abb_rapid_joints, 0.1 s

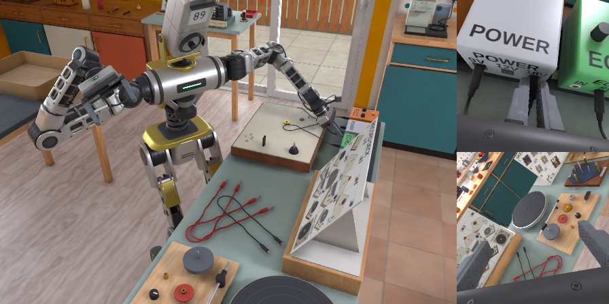R joints 18 76 57 143 -86 102 69, 299 -331 432, 90 5 -43, -15 -89 -43, 110. L joints 101 116 -126 113 -149 39 65, 321 594 50, 57 41 -71, 59 -81 0, 11. Torso joints 391. Base. Camera 1273 -551 948, -70 42 -58, 52 85 -1
T_ROB_R: MoveAbsJ [18.3,75.6,56.7,143.2,-86.0,101.6,69.3], vmax, fine, tool0;
T_ROB_R: g_MoveTo 110.0;
T_ROB_L: MoveAbsJ [101.1,116.3,-126.1,113.2,-148.7,38.7,64.8], vmax, fine, tool0;
T_ROB_L: g_MoveTo 10.6;
Set_torso [390.6];
Set_base [0.0,0.0,0.0];

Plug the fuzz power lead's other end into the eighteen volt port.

T_ROB_L: MoveAbsJ [101.0,116.3,-126.0,113.3,-148.5,38.9,64.8], vmax, fine, tool0;
T_ROB_L: g_MoveTo 25.6;
